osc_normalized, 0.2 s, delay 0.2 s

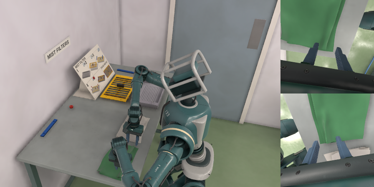R 308 70 69, 2 11 -99, 100 -2 1, 44. L 306 265 65, -1 -11 -99, -100 3 1, 44. Base. Camera -14 1104 1171, 22 -79 -57, -96 -28 2

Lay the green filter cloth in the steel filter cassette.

[-0.001, 0.001, 0.002, 0.000, 0.000, 0.000, 0.19, 0.001, 0.001, -0.002, 0.000, 0.000, 0.000, 0.20, 0.000, 0.000, 0.000]
